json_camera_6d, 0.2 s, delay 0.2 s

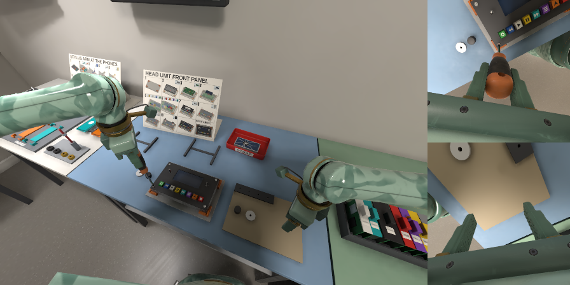R 232 217 453, 1 70 71, 64 -55 53, 73. L -228 50 457, 1 69 72, 44 65 -62, 31. Base. Camera 574, 0 -69 -72
{"right": {"position": [0.232, 0.217, 0.453], "rotation": [-0.766, -0.454, 0.454, 0.642, -0.550, 0.534], "gripper": 0.073}, "left": {"position": [-0.228, 0.050, 0.457], "rotation": [0.898, -0.322, 0.302, 0.441, 0.645, -0.624], "gripper": 0.031}, "base": [0.000, 0.000, 0.000]}

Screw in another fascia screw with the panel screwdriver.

{"right": {"position": [0.232, 0.217, 0.453], "rotation": [-0.766, -0.454, 0.454, 0.642, -0.549, 0.534], "gripper": 0.073}, "left": {"position": [-0.227, 0.046, 0.453], "rotation": [0.494, -0.631, 0.599, 0.869, 0.353, -0.346], "gripper": 0.000}, "base": [0.000, 0.000, -0.001]}
